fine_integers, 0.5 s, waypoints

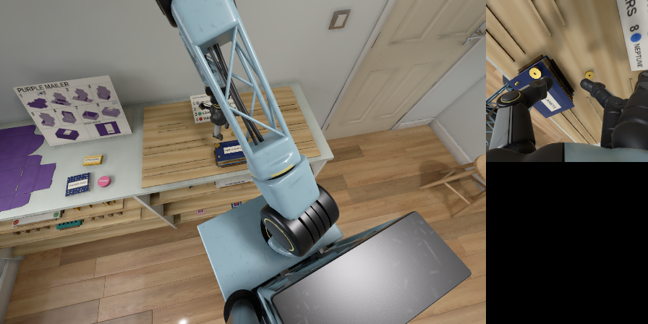R 609 -20 114, 0 0 -100, 67 -74 0, 51, tips 0 -38 176, 30 124 157, 0 36 178, -30 122 160. Camera -1 175 939, 44 -21 -87, -44 -90 0
60856,-1979,11424,29295,11311,62,5122,0,-3833,17583,3034,12418,15736,0,3619,17815,-3034,12167,15974

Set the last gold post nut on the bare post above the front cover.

63276,-6056,8840,19926,24220,54,5178,0,-3881,17591,3034,12453,15699,0,3586,17847,-3034,12489,15661
